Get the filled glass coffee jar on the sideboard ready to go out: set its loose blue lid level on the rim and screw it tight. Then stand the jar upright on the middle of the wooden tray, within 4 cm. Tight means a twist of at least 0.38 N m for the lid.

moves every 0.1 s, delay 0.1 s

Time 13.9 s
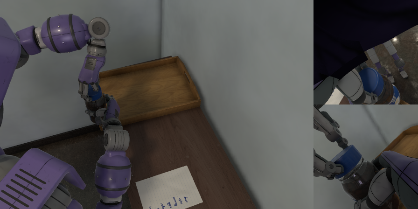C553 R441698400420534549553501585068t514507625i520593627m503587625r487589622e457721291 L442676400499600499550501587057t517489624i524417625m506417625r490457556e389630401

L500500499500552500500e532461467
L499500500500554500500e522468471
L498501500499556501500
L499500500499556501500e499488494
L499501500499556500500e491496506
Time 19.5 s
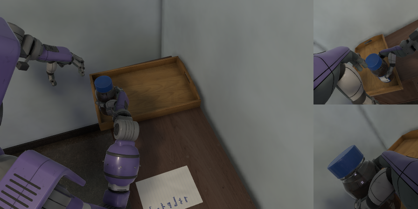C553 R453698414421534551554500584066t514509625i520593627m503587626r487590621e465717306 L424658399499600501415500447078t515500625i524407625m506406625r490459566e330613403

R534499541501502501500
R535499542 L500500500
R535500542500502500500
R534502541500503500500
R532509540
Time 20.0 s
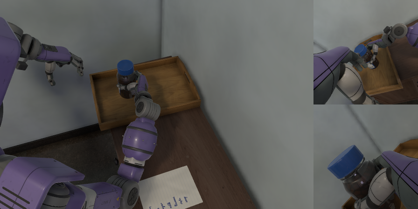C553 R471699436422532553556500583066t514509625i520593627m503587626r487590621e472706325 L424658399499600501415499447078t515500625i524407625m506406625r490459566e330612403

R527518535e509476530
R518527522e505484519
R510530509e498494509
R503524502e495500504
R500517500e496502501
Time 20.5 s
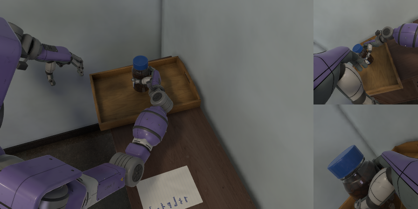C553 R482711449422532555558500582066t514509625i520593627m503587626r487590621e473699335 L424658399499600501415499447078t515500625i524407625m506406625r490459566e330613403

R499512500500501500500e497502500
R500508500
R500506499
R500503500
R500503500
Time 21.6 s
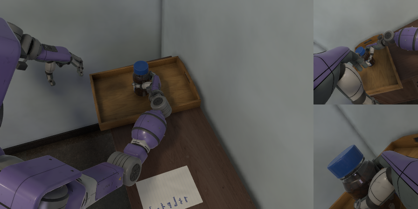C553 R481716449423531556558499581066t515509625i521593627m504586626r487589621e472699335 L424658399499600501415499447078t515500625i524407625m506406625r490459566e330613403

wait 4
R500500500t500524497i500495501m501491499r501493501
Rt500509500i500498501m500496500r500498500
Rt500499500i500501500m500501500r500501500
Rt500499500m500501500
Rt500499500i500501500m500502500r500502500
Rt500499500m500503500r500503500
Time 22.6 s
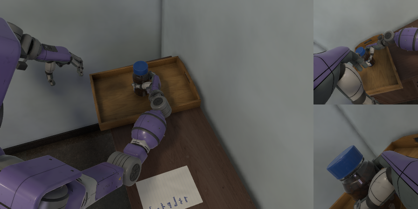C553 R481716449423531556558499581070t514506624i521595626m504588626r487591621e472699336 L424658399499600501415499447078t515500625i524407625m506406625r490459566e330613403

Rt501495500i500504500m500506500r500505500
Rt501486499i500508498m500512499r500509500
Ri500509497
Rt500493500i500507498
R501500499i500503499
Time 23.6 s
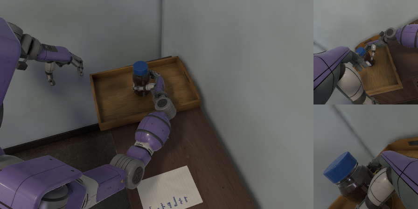C553 R489712443423532555558500581096t515489623i521606624m504605625r487605622e478699331 L424658399499600501415499447078t515500625i524407625m506406625r490459566e330613403

R521472485
R514475490
R508482495i500500501
R504490498
hold
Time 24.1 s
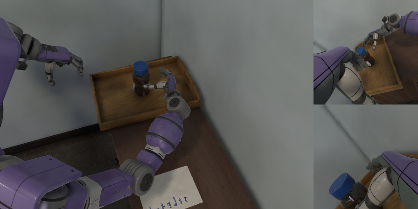C553 R498700437423532555558500581096t515489623i521606624m504605625r487605622e483697327 L424658399499600501415499447078t515500625i524407625m506406625r490459566e330613403

hold
hold
hold
hold
hold
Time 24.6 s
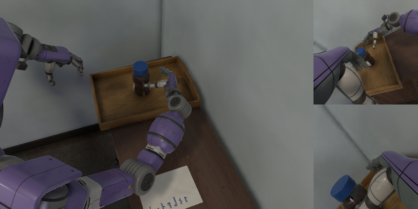C553 R498700437423532555558500581096t515489623i521605624m504605625r487605622e483697327 L424658399499600501415499447078t515500625i524407625m506406625r490459566e330613403

hold
hold
hold
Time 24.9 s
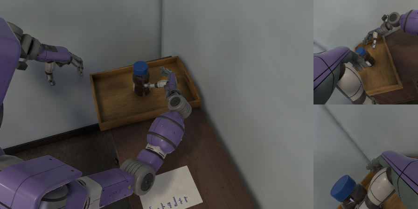C553 R498700437423532555558500581096t515489623i521605624m504605625r487605622e483697328 L424658399499600501415499447078t515500625i524407625m506406625r490459566e330613403

hold
hold
hold
hold
hold
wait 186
done
